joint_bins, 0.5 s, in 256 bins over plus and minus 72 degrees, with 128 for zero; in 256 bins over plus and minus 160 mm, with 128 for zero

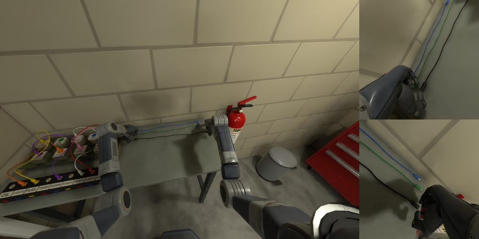R joints 4 38 -1 67 -3 -66 -7, 658 -247 24, 4 -14 -99, 100 4 4, 10, tips 18 29 106, 18 65 108, 6 43 74, -10 41 66, -22 40 60. L joints 1 38 15 69 11 -72 -45, 640 251 22, 9 11 -99, -90 44 -3, 10, tips 17 -29 106, 18 -65 107, 6 -44 74, -10 -40 66, -21 -39 60. Torso joints 605. Base. Camera 119 -7 624, 75 -6 -66, -8 -100 0

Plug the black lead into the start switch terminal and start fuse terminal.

124 131 128 117 119 135 142 28 128 128 128 128 128 128 128 128 128 128 128 128 128 128 128 127 128 128 121 128 135 129 28 128 128 128 128 128 128 128 128 128 128 128 128 128 128 128 128 128 128 128
